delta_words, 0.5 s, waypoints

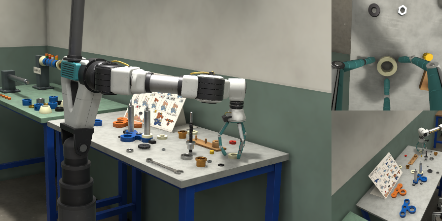R 307 627 2093, 0 100 0, -29 0 96, 66, tips 0 -40 200, 34 20 200, -34 20 199. Base. Camera 644, 0 21 98, 100 -1 0

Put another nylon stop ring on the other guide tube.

R down 2 tipaway 0 close 19t500509500i493496500m506495501 B501499500
